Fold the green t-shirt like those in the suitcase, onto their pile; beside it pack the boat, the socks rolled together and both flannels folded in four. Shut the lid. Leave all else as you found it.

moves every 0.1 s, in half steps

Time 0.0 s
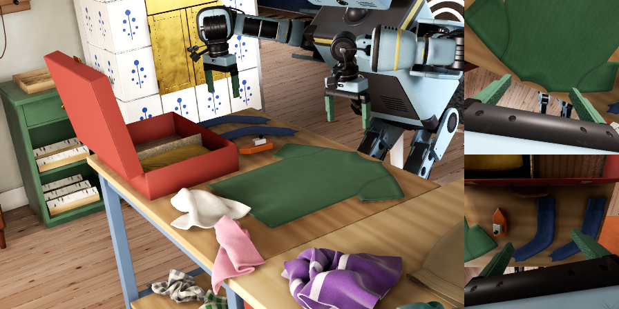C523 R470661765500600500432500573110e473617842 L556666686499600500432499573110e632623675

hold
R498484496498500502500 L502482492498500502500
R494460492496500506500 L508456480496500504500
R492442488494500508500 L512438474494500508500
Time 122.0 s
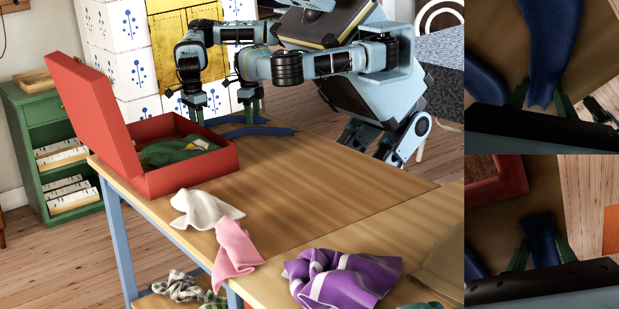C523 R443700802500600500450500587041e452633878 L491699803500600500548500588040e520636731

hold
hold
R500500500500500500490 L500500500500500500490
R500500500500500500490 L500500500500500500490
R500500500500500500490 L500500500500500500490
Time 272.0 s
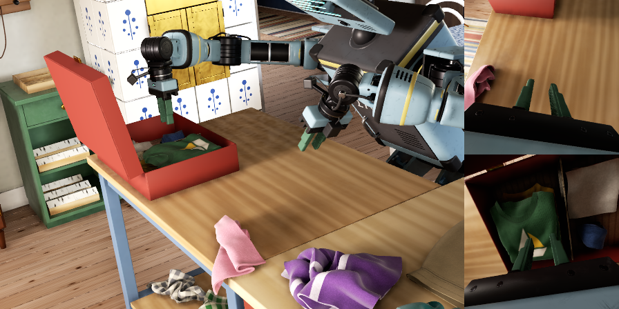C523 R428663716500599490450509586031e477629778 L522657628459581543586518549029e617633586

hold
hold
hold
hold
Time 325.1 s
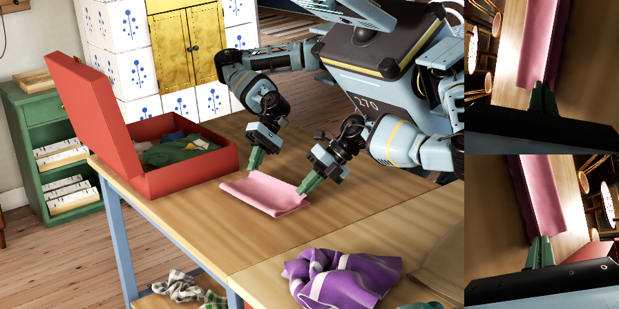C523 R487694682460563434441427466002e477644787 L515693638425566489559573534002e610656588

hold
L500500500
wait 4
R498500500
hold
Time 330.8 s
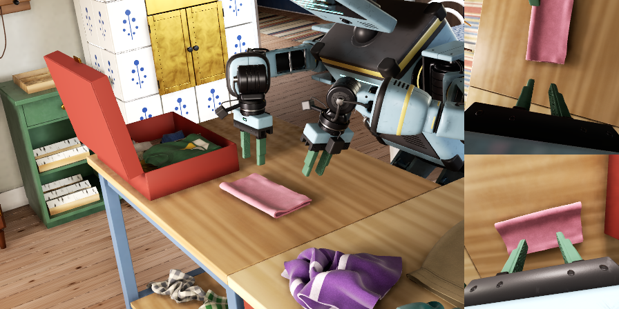C523 R489673650492600496446499584055e494631728 L522669616462591518584526548028e615639586

hold
R500506500500500500500
R506528500e496508504
R512552498502500498500e498522502
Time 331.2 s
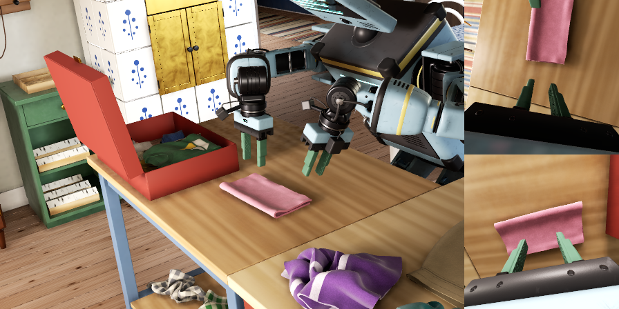C523 R490675650492600496446499584055e493632729 L522669617462591518584526548028e615639586

R514564498502500496500e498532500
R514564498
R514566498500500498500
R512560498502500498500
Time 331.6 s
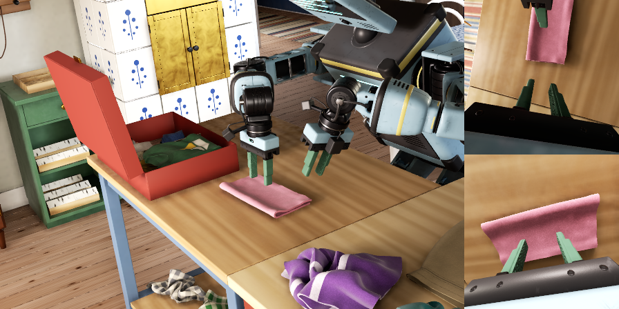C523 R493689650494600497446500584055e493639728 L522669617462591518584526548028e615639586

R508544500
R502524500
R500516500
R500516500
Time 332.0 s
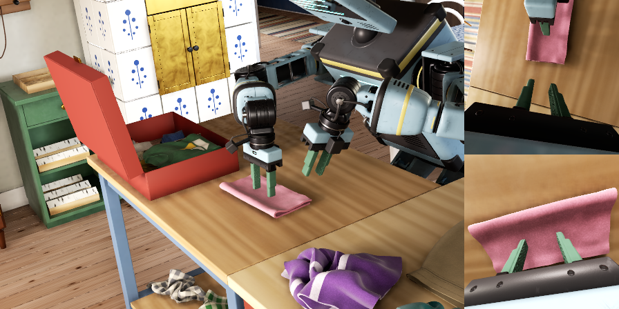C523 R494696650495600498446499584055e493643728 L522669617462591518584526548028e615639586

R500516500
R500514500
hold
R500506500
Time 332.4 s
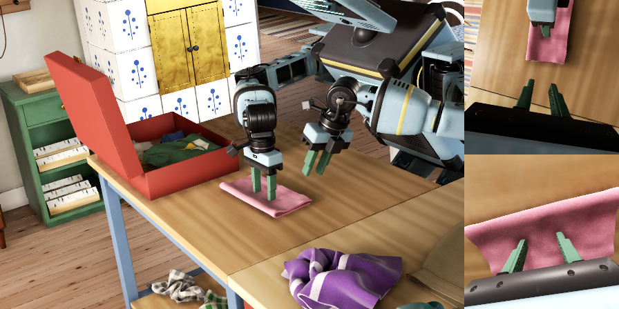C523 R494698649495600498446499584055e493644728 L522669617462591518584526548028e615639586

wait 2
R500506500500500500491
R502506502500500500490
R502506502500500500490
R502506502500500500490
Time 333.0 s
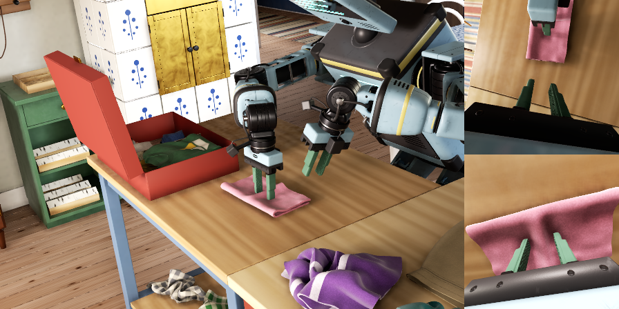C523 R494698650495600497446500584045e493644728 L522669617462591518584526548028e615639586

R504506504
R504506504502500500490
hold
R502504502502500500492
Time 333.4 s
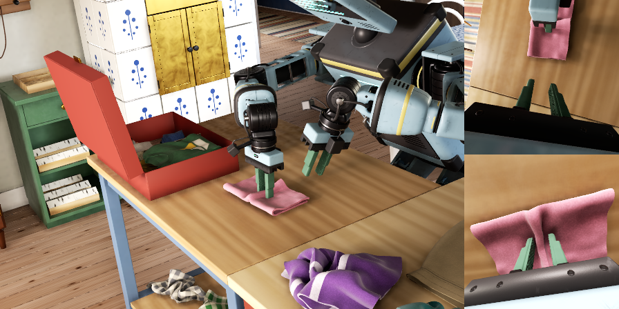C523 R495698650495600497446500584021e493644729 L522669617462591518584526548028e615639586

R504504502
R504504502500500500493
R504504504
R504504504500500498493
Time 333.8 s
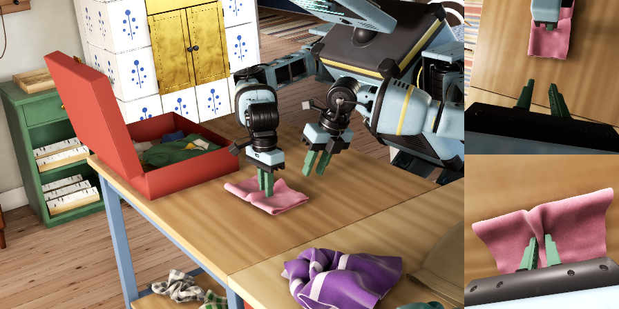C523 R496698650495600497446500584012e493644729 L522669617462591518584526548028e615639586

R504504504502500498493
R504506504502500500494
R504504502500500500494
R502504502500500500495
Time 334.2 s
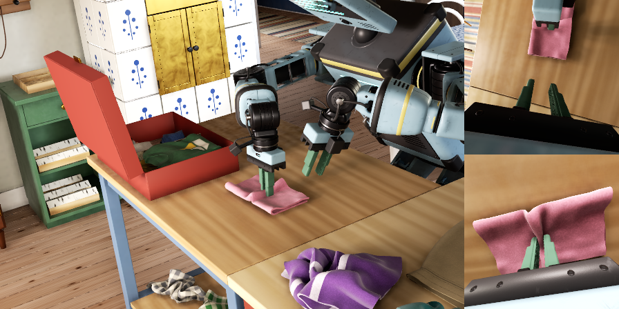C523 R496698651495600497446500584011e493645729 L522669617462591518584526548028e615639586

hold
hold
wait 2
R500488502
R500472504
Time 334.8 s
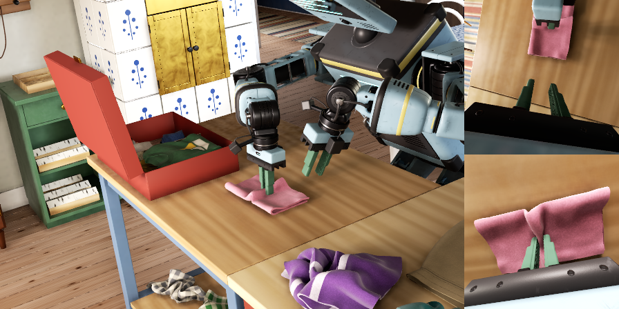C523 R496696651495600497446500584010e492644729 L522669617462591518584526548028e615639586

R500462504e498474502
R502460502e500472498
R500460502e500476500
R500460504
